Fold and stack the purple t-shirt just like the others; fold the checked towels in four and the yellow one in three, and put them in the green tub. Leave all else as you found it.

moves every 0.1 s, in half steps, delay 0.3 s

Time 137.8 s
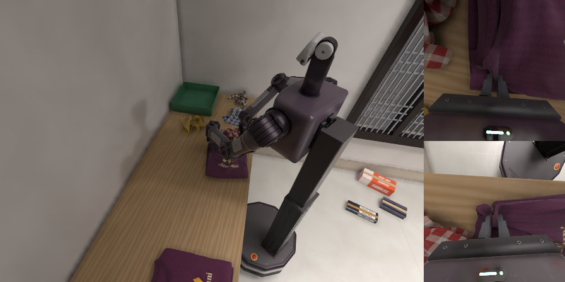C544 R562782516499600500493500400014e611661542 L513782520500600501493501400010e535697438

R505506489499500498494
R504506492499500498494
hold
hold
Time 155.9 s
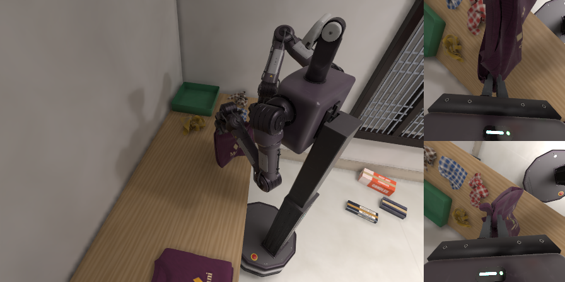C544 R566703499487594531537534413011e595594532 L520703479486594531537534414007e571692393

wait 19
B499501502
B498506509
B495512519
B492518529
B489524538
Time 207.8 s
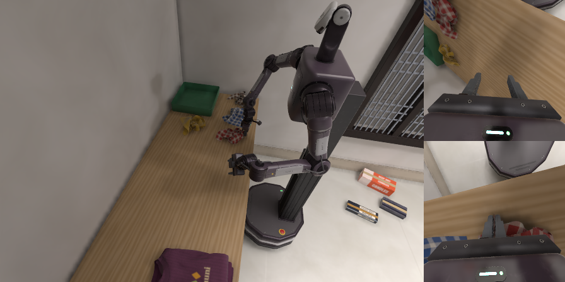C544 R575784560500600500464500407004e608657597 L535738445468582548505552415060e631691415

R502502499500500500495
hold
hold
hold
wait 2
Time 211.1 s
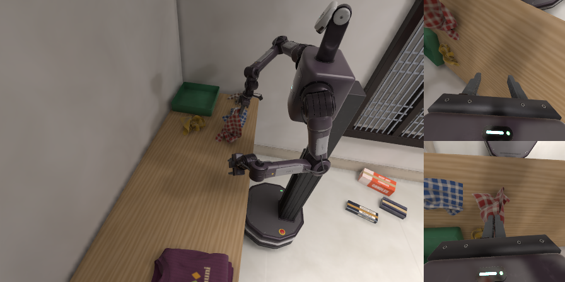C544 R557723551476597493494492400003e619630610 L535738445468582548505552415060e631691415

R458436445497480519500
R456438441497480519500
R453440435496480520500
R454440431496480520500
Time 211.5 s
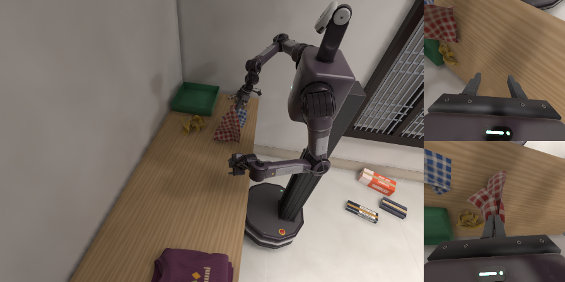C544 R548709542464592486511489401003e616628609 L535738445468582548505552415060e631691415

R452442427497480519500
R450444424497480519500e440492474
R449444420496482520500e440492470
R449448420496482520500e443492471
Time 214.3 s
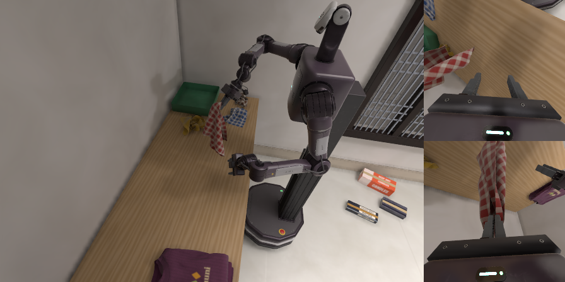C544 R519679501444574463549494413003e589626596 L535738445468582548505552415060e631691415

hold
hold
hold
hold
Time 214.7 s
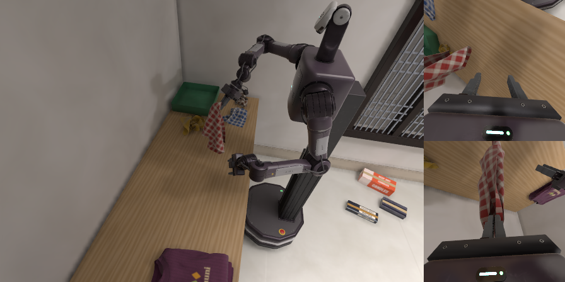C544 R519679501444574463549494413003e589626596 L535738445468582548505552415060e631691415

hold
hold
hold
hold
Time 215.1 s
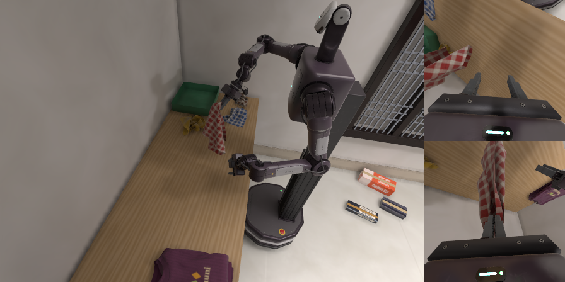C544 R519679501444574463549494413003e589626596 L535738445468582548505552415060e631691415

hold
hold
hold
hold
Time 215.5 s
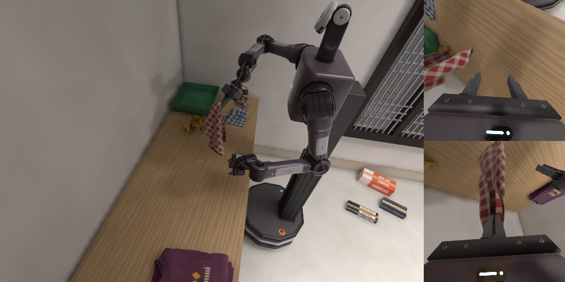C544 R519679501444574463549494413003e589626596 L535738445468582548505552415060e631691415

hold
hold
hold
hold
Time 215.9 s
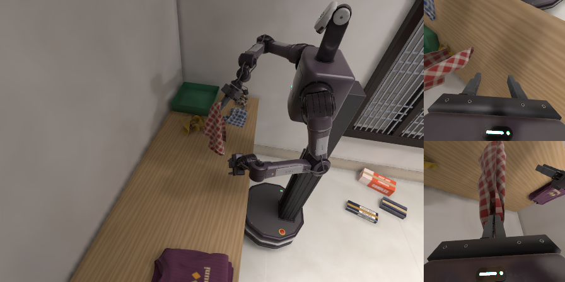C544 R519679501444574463549494413003e589626596 L535738445468582548505552415060e631691415

hold
hold
hold
hold
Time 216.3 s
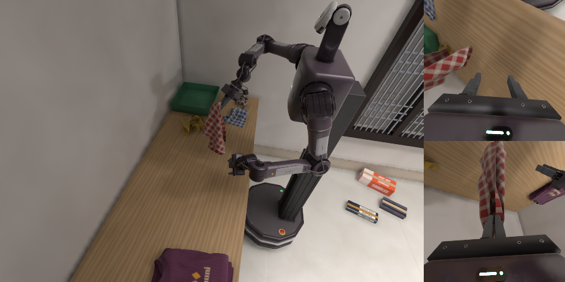C544 R519679501444574463549494413003e589626596 L535738445468582548505552415060e631691415

hold
hold
hold
hold
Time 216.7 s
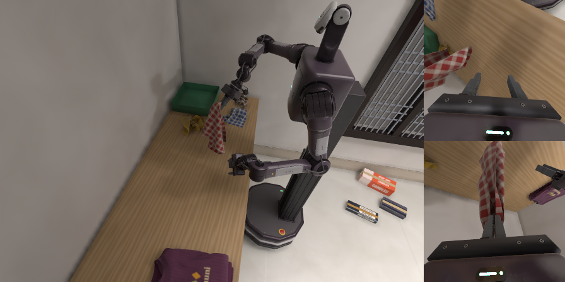C544 R519679501444574463549494413003e589626596 L535738445468582548505552415060e631691415

hold
hold
hold
hold
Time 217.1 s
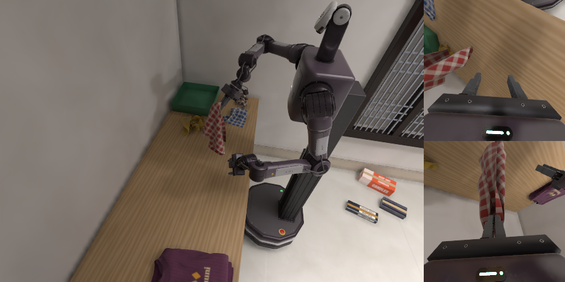C544 R519679501444574463549494413003e589626596 L535738445468582548505552415060e631691415

hold
hold
hold
hold
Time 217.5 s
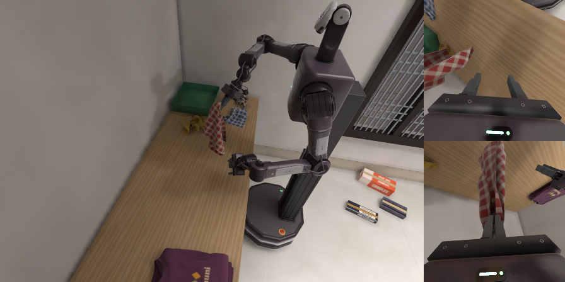C544 R519679501444574463549494413003e589626596 L535738445468582548505552415060e631691415

hold
hold
hold
hold
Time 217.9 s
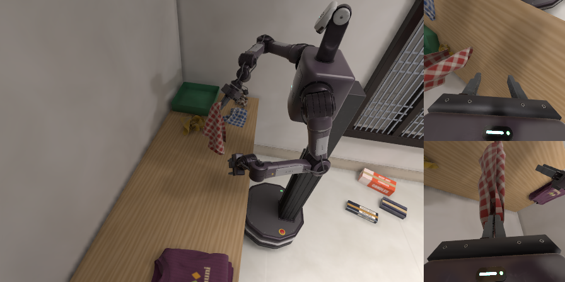C544 R519679501444574463549494413003e589626596 L535738445468582548505552415060e631691415

hold
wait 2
L507498501499502503500e506498493
L512498501497504508497e519492489
L521498504497506512500
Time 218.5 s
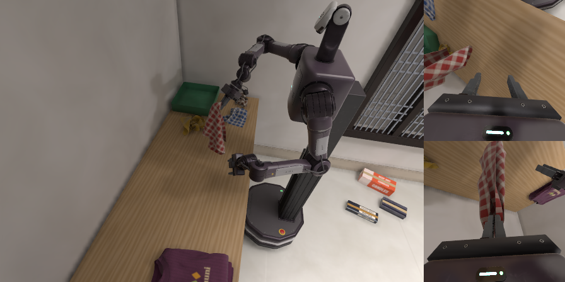C544 R519679501444574463549494413003e589626596 L535738445468582548505552415060e631691415

L528496509495508518500
R504498500 L531494515493510523500
L532494517492512526500
L528494518490512526496
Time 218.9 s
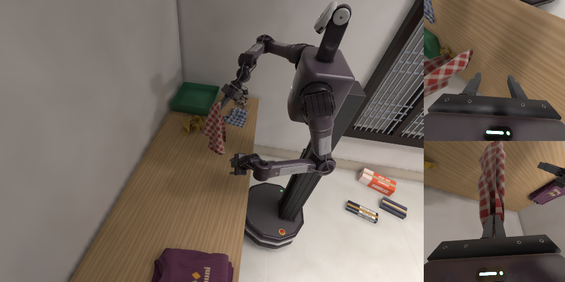C544 R519679501444574463549494413003e589626596 L539738446463580548497550413060e639688415

L525496522490512526493
L521496523490514526500
L518494525491514528500
L517496528493512527500
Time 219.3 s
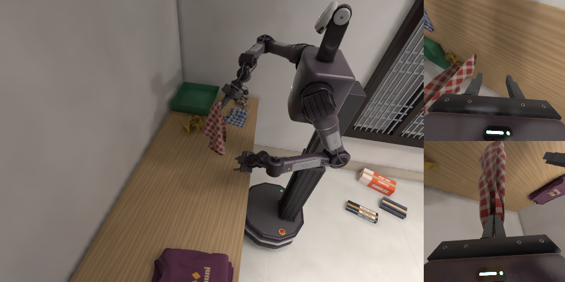C544 R519679501443574463549494413003e589626596 L545737450453575546479541411050e654681421

L516496530492512526495
L514494531490512526500
L513494534490512526500
L512496536490514526500e517482499
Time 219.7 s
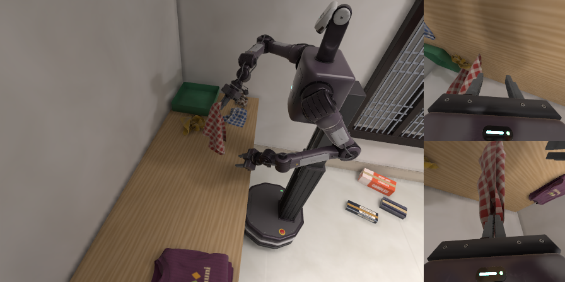C544 R519679501444574463549494413003e588626596 L548736456443567546463529412045e663673425

L509496535491514528495e511486480
L509496535491514528500e508490483
L510496537492512526497e506494499
L507496541495506522500
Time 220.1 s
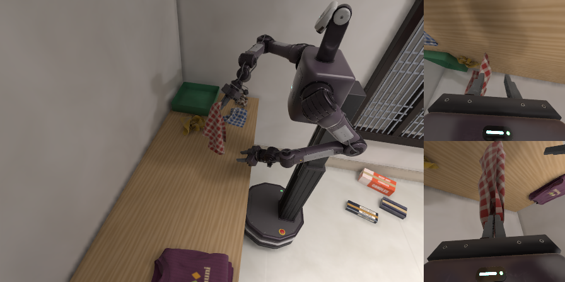C544 R519679502444574463549494413003e588626596 L550735465434558548450514415040e667669425

L504496542497500519497
L496498546502494514500e497502519
L490500546505488511500e491510509
L493500527503492507500e488514483
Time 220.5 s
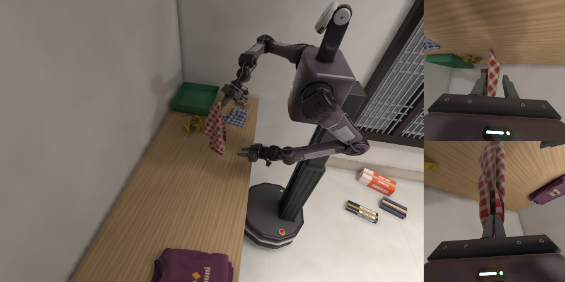C544 R519679501444574463549494413003e588626596 L551734473427548549444500417034e669667427

Le487514457
Le485514447
Le481514447
L497498503503498501497e476516456
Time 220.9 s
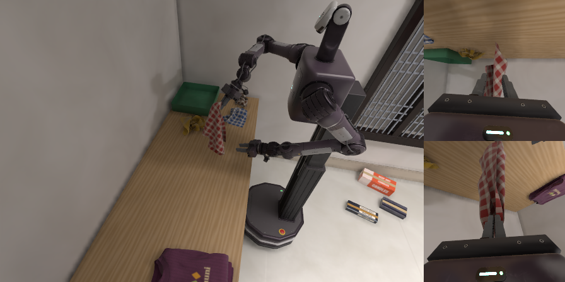C544 R519679502444574463549494413003e588626596 L549734480422543546449499414034e667670423

L486500528504492505500e474522492
L477504547504488509500
L475502551505488511500
L477500546506488508497
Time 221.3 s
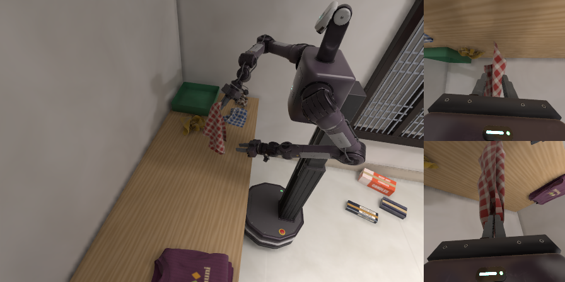C544 R519679501443574463549494413003e588626596 L548734482420541545451500413031e662673416

L485500531502492505500
L492500517502496504500
L498500505
hold
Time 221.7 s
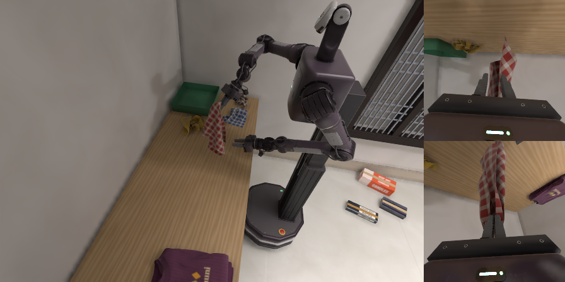C544 R519679502444574463549494413003e588626596 L543735492415534539458499409028e658677426

hold
hold
hold
hold
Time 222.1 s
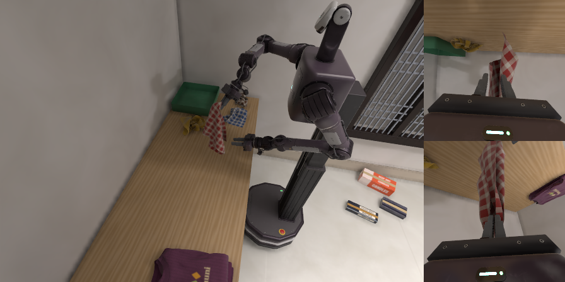C544 R519679501443574463549494413003e589626596 L542735493414534538459500409028e658678427

hold
hold
hold
hold
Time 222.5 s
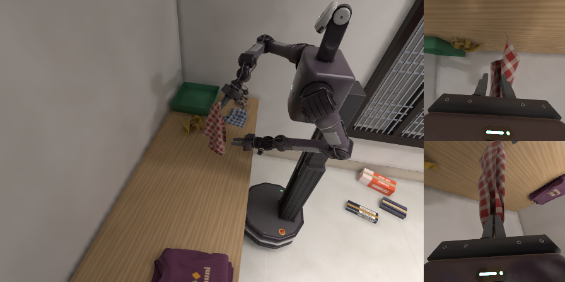C544 R519679502444574463549494413003e589626596 L542735493414534538459500409028e658678427

hold
hold
hold
hold
